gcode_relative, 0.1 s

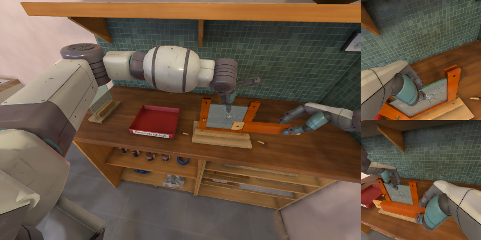R 589 -216 232, -14 55 -82, 97 24 0, 13, tips 21 42 153, 29 75 154, 6 75 154. L 675 4 206, 5 -26 -96, -97 -24 1, 0, tips 23 -49 153, 31 -69 154, 6 -69 152. Base. Head 22 43. Camera 113 31 606, 67 27 -69, 37 -93 0

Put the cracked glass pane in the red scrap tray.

T1 G91 G1 X0.0 Y0.0 Z0.0 A0.0 B0.0 C0.0 S0.0
T2 G91 G1 X0.2 Y-0.2 Z10.7
